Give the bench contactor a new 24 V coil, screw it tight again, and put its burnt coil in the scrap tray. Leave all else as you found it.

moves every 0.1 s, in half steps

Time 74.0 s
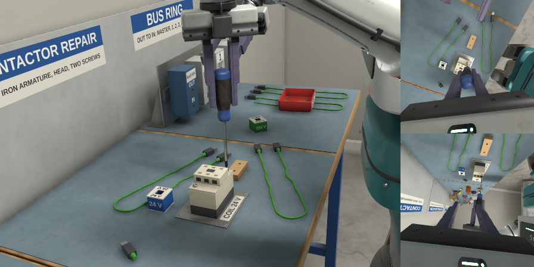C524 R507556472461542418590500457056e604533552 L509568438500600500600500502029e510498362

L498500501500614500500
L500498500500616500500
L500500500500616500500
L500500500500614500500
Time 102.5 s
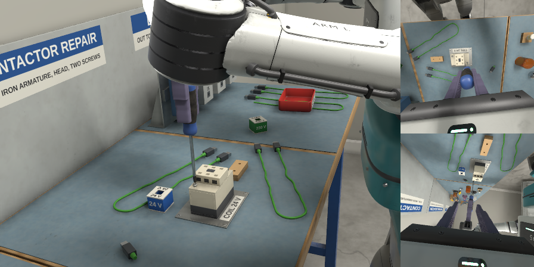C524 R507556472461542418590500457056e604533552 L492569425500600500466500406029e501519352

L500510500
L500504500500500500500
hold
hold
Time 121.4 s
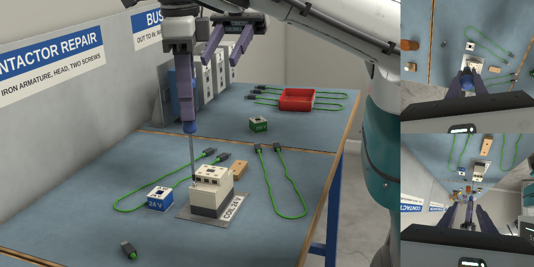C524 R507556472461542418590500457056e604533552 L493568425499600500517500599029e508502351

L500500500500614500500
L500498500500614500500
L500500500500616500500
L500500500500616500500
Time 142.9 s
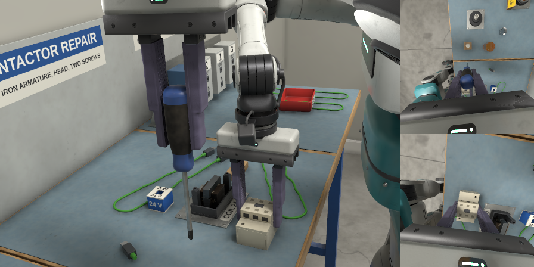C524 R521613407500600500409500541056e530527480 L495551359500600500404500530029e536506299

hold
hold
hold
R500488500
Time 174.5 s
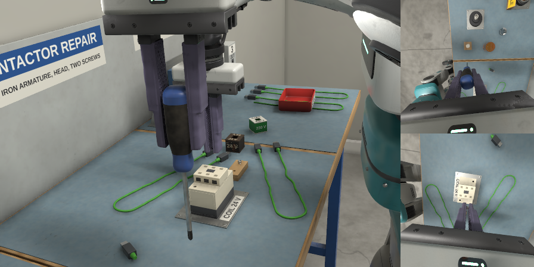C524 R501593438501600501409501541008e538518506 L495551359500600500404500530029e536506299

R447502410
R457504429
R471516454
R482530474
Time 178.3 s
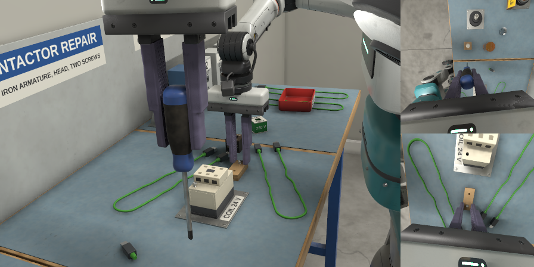C524 R517615468500600500409500541021e554529531 L495551359500600500404500530029e536506299

hold
hold
hold
hold
R500476500
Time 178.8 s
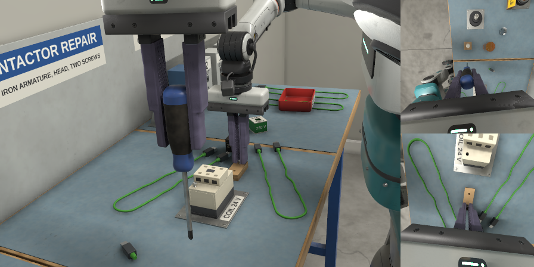C524 R517614468500600500409500541008e554528531 L495551359500600500404500530029e536506299

R499450498e506468500
R498426486
R493416469
R483438436
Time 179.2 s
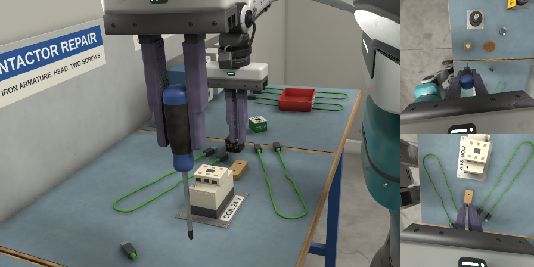C524 R516598463500600500409500541008e554521529 L495551359500600500404500530029e536506299

R473470406
R473490397
R475500405
R481508431
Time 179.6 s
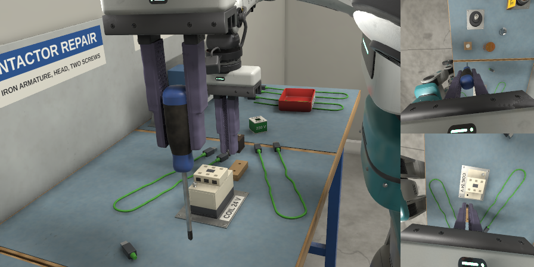C524 R510597442501600501409500541008e541519512 L495551358500600500404500530029e536506299

R487514456e479502460
R493520477
R498524494
R500524500
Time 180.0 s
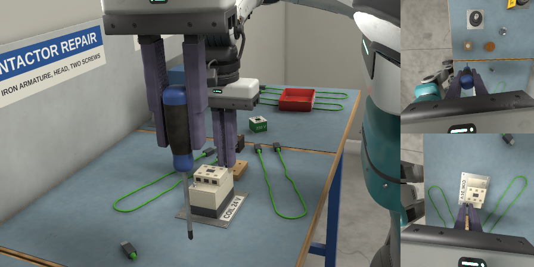C524 R509601438500600500409500541008e538520506 L495551359500600500404500530029e536506299

R501516502
hold
R500502500
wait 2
R500504500
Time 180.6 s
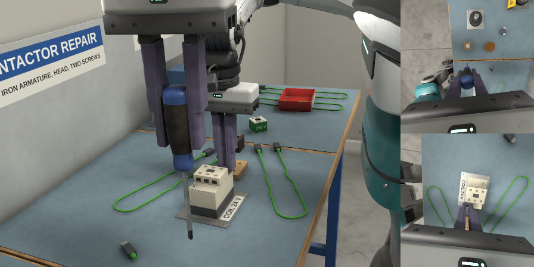C524 R509603438500600500409500541008e538521506 L495551359500600500404500530029e536506299

R500506500500500500513
hold
hold
hold
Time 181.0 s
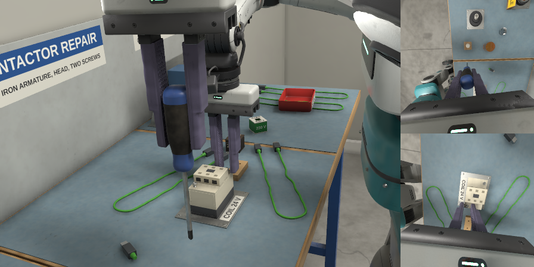C524 R509603438500600500409500541021e537522506 L495551359500600500404500530029e536506299

R500496500
R501474502498504501500
R501450504496512501534
R500440513489534504500
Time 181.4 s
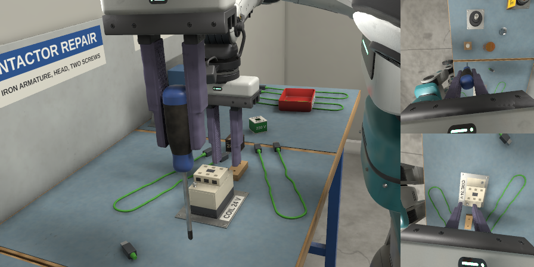C524 R509598439499600498410500544042e539519508 L495551359500600500404500530029e536506299

R498442521481556506500
R497452526474570504500
R498464528471574501500
R498470528470576497500e557500568
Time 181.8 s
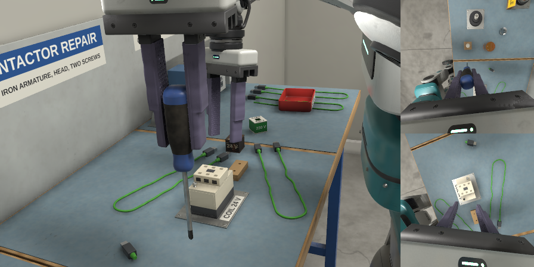C524 R508587444492598482442510581055e549517522 L495551359500600500404500530029e536506299

R497472526467574493500e559502563 L499500502
R497472526465574490500 L500502519
R498472528464572486500 L498504542
R499470530463570482500 L498508568500502500500
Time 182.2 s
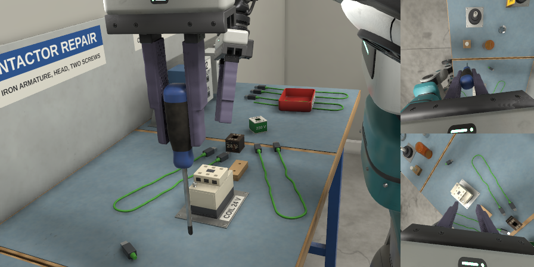C524 R508581450483592464494535593055e562518535 L495552363500600500404500530029e534504302

R499470530461568481500 L497510587e467460556
R498470528459568477500 L496512597
R498470528458566473500 L497512599500500500500
R498468528457562469500 L496512597
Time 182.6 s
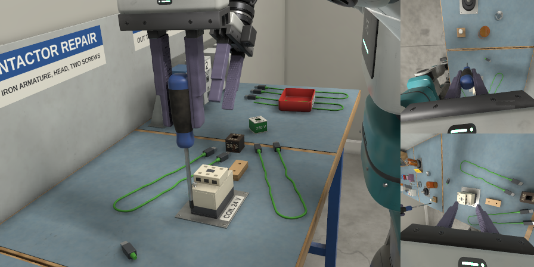C524 R507574456475582448546557568055e577523545 L494554383500600499405500531029e525496316

R499468530455558468500 L496512597502502499500
R499468530454556466500e563514522 L496512597
R501468529453554462500 L496512597
R498466528452552458500 L496510597
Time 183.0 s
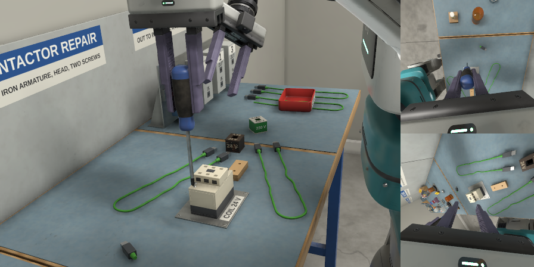C524 R507567462469568433581556519055e590527550 L493557405501600499405501531029e518492334

R499468530449548457500 L496512595501502502500
R499468532449544455500 L497518585
R499468530449542455500 L498522570
R499470525454534458500 L498528540e494504535
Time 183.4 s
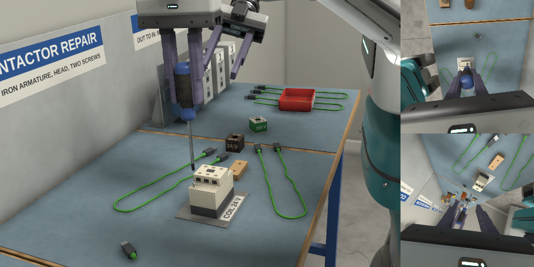C524 R507560469463551422593523471055e601531552 L493561423500600499405500532029e514492351

R500474521462526464500 L498530515502502501500
R499484511478514477500 L500520500
L499506498
R500500500500500500500
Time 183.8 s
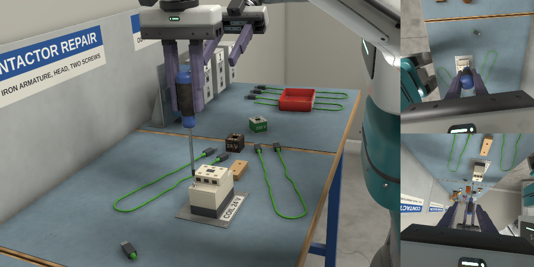C524 R507556472462543418590499457055e604533552 L493565425500600500406500533029e513493353

hold
L500500500500496500500
L500510500500480500500
L500518500499464498500
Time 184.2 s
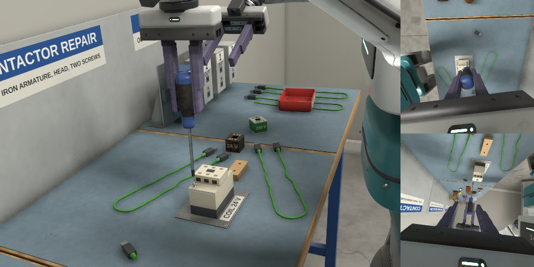C524 R507556472461542418590500457055e604533552 L493566425500600500404500527029e513493353

L501522502499472498500
L501518502500498500500
L502510499501546502500
L502504499502588499500
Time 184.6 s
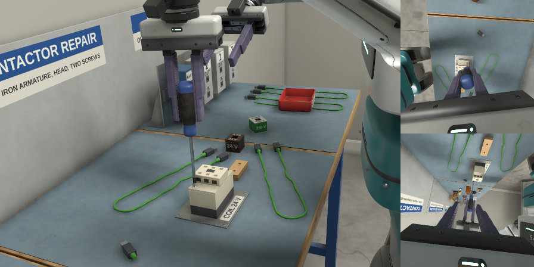C524 R507556472461543418590500457055e604533552 L493570425500600500404500529029e512494353

L500502500502608499500
L500502500500612500500
L500502500500612500500
L500502500502612499500e488522493
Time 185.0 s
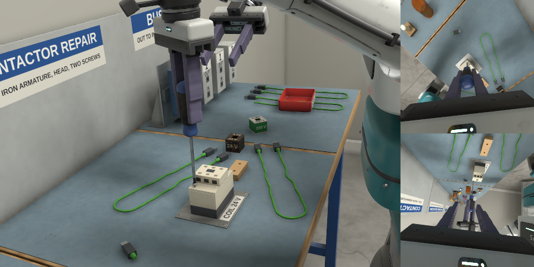C524 R507556472461543418590500457055e604533552 L493570425500600499457500590029e509500352

L499502498502612499500
L499502498502612499500
L500502500500610500500
L500502500500610500500
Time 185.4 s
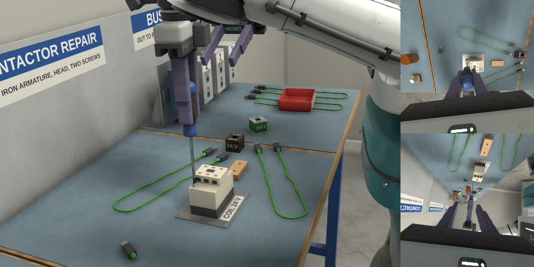C524 R507556472461543418590500457055e604533552 L493570425500600500538500592029e506505351

L500502500502612499500
L499502498502612499500e493518496
L500502500502612499500
L500502500500612500500
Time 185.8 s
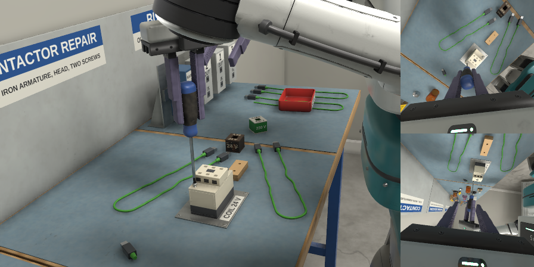C524 R507556472461543418590500457055e604533552 L493570424500600500595500533029e505509351

L498502501500612500500
L498502501499612498500
L498502501499610498500
L498502501500610500500e496514501
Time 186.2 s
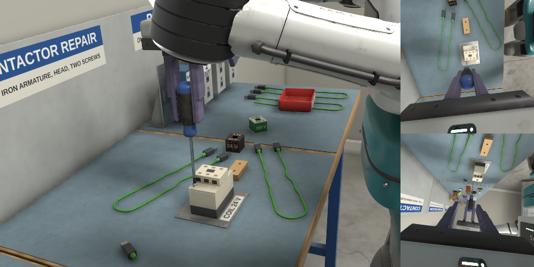C524 R507556472461543418590500457055e604533552 L493570425500600500587500451029e503514351

L500502500500612500500
L498502501500612500500
R500500500 L498502501500612500500
L499502502500612500500
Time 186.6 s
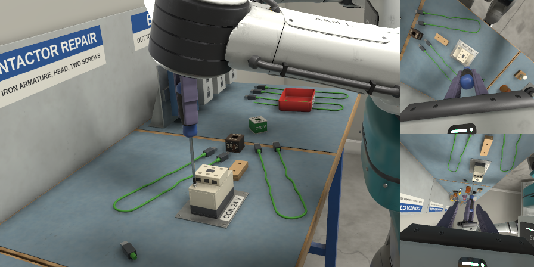C524 R507556472461543418590500457055e604533552 L492570425500600500521500402029e502517352

L501502502500612500500e497510503
L501502502500612500500
L501502502500610500500
L501502502500604500500
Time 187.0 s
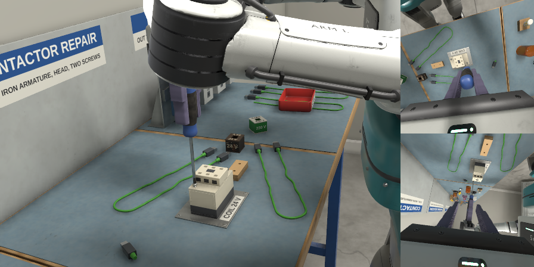C524 R507556472461543418590500457055e604533552 L492570425500600500441500419029e501520352

L500502500500566500500
hold
hold
hold
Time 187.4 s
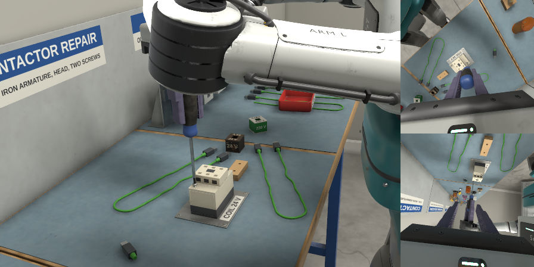C524 R507556472461543418590500457055e604533552 L493570425500600500420500439029e501521353

L500494500e504484499
L500488500500492500500e507472496
L500488500500452500500e508470498
L500494500500408500500e508474498
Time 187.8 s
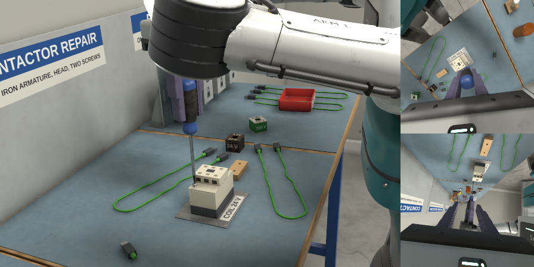C524 R507556472461543418590500457055e604533552 L493568425500600500431500428029e502517352

L500498500500388500500
L499498498500386500500
L499498498502386499500
L499500498502386499500e506480494
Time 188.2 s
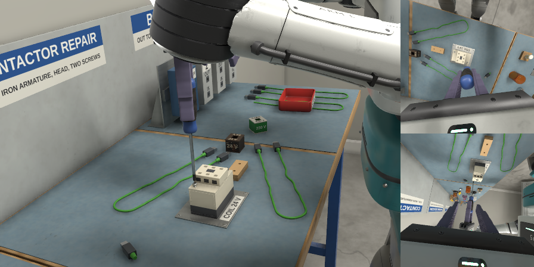C524 R507556472461543418590500457055e604533552 L492568425500600500509500400029e503513351

L500500500500386500500
L500500500500384500500
L502500499500384500500
L502498499500386500500e510476497
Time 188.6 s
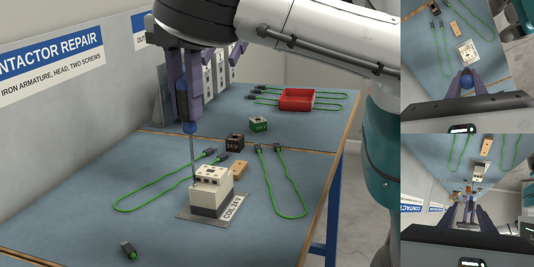C524 R507556472461543418590500457055e604533552 L493568425500600500582500442029e505509351

L502498499500386500500
L502500501500384500500
L500500500500384500500
L500500500500386500500
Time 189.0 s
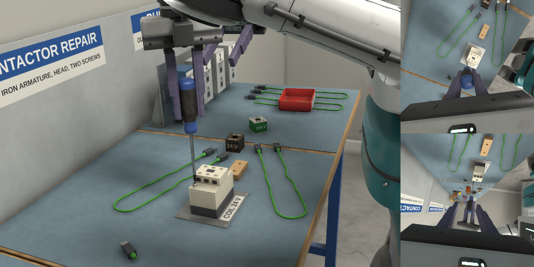C524 R507556472461543418590500457055e604533552 L493568425500600500597500525029e507504351

L500498500501386502500
L502500501501384502500
L502498501500384500500
L501500502500386500500
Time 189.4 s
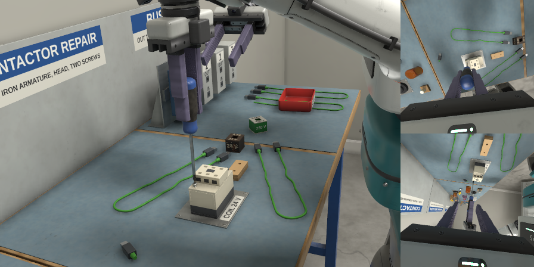C524 R507556472461543418590500457055e604533552 L493568425500600500543500590029e509500351

L498500501500386500500
L500500500500386500500e518472505
L501498502500384500500
L501500502500392500500
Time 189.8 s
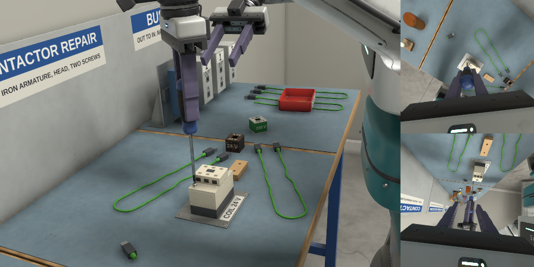C524 R507556472461543418590500457055e604533552 L493568425500600500459500591029e512494353

L498506501500434500500
L499514498500484500500
L500512500500544500500
L500504500500592500500
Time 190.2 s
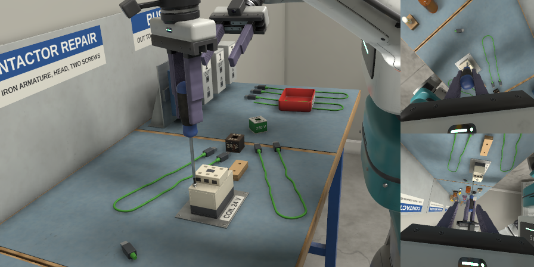C524 R507556472461543418590500457055e604533552 L493570425500600500446500584029e512494353

L500502500500612500500
L499502498500616500500e486524490
L499502498502616499500
L499502498502616499500
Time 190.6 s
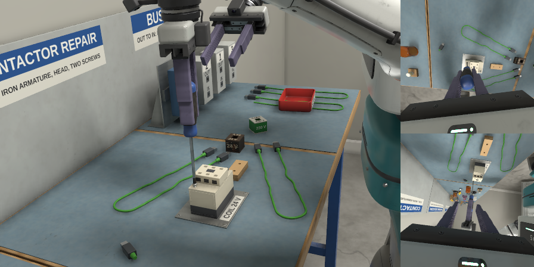C524 R507556472461543418590500457055e604533552 L493570425500600500528500596029e509500352

L500502500500616500500
L500502500500616500500e489522497
L498502499502614499500e494512495
L498502499502614499500
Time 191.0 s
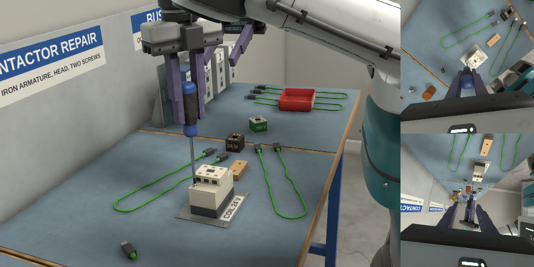C524 R507556472461543418590500457055e604533552 L493570425500600500591500541029e507504351

L498502501500616500500
L499502502500616500500e492520500
L498502501500614500500
L498502501500616500500
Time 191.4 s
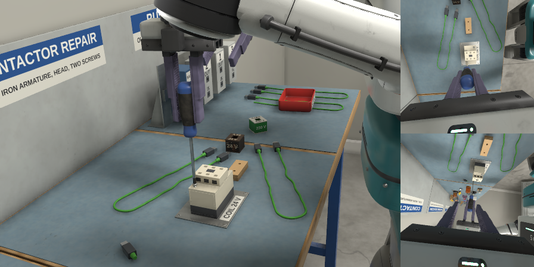C524 R507556472461543418590500457055e604533552 L493570425500600500590500457029e505508351

L498502501500616500500
L499502502500614500500e494516500
L501502502500614500500
L501502502500616500500
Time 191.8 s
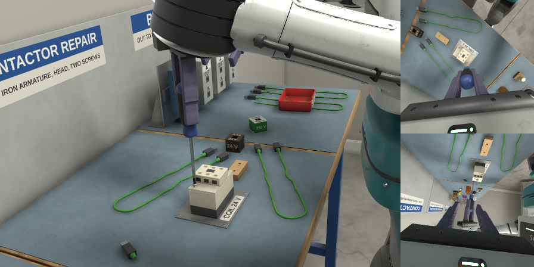C524 R507556472461543418590500457055e604533552 L492570425500600500525500403029e503512351

L501502502499616498500
L501502502499616498500
L501502502500614500500e496512501
L500502500500606500500
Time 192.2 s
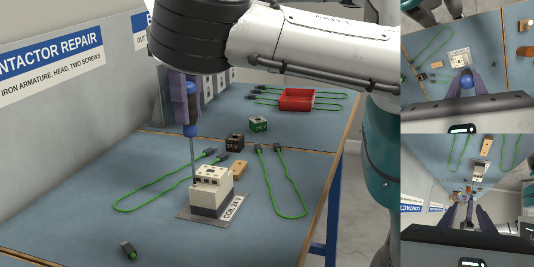C524 R507556472461543418590500457055e604533552 L492570425500600500442500419029e502516352

L500494500500568500500
L500488500500516500500
L500488500500454500500
L500494500500408500500
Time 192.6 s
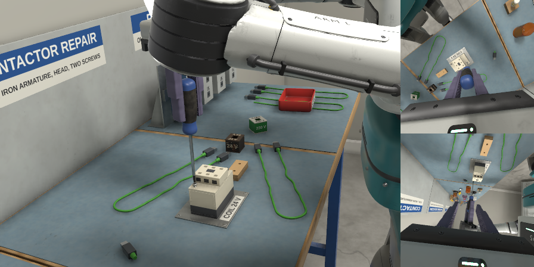C524 R507556472461543418590500457055e604533552 L492568425500600500431500428029e502516352

L499498498500390500500e507480496
L499500498500386500500
L500498500502384499500
L500498500502386499500
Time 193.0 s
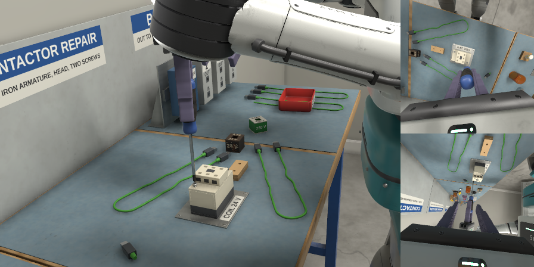C524 R507556472461543418590500457055e604533552 L492568425500600500509500400029e503512351

L501500498500386500500e508478498
L501500498500384500500
L502498501502384499500
L502500499500386500500
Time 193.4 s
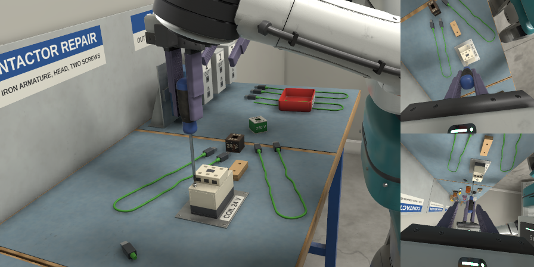C524 R507556472461543418590500457055e604533552 L493568425500600500582500443029e505508351

L500500500500386500500e511476501
L500500500500386500500
L502498501500384500500
L502498499500384500500
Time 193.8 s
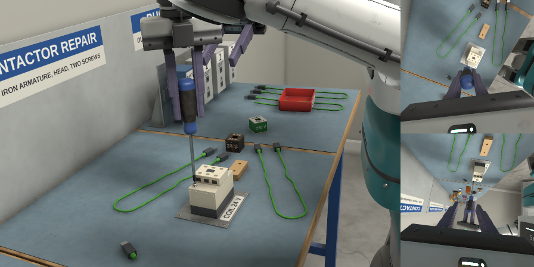C524 R507556472461543418590500457055e604533552 L493568425500600500597500525029e507504351

L500500500500386500500
L500500500500386500500
L501500502500384500500
L501498502501384502500
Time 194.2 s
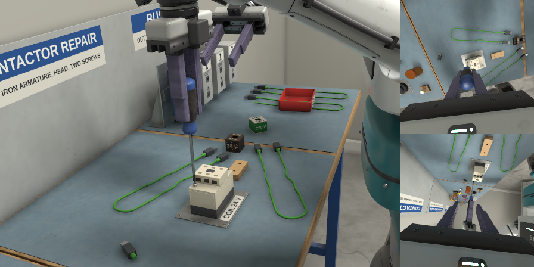C524 R507556472461543418590500457055e604533552 L493568425500600500543500590029e509499351

L501498502501386502500
L501500502500386500500
L501500502500386500500
L500500500500392500500e517472509
